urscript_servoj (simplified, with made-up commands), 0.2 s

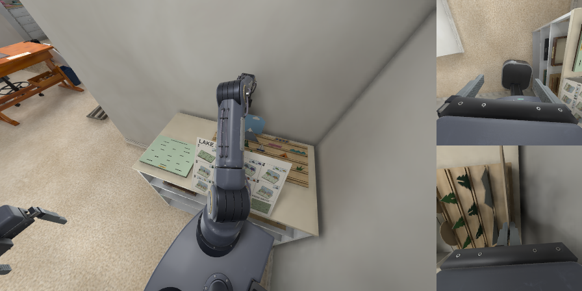R joints 51 42 -35 52 18 69 91, 270 -756 990, 1 -5 -100, 21 -98 5, 2. L joints -30 16 -12 96 -16 76 23, 420 149 1153, 0 0 -100, 0 -100 0, 110. Torso joints 582. Base. Head -58 52. Camera 13 -66 1589, 33 -52 -79, -85 -53 0
right: servoj([0.8975, 0.7276, -0.6023, 0.9032, 0.3092, 1.2090, 1.5839])
right: rq_move(249)
left: servoj([-0.5174, 0.2783, -0.2062, 1.6703, -0.2853, 1.3215, 0.4037])
left: rq_move(0)
set_torso([0.582])
set_base([0.000, 0.000, 0.0000])
set_head([-1.0098, 0.9015])

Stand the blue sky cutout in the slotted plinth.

right: servoj([0.8620, 0.6969, -0.6154, 0.8772, 0.2907, 1.2667, 1.6161])
right: rq_move(254)
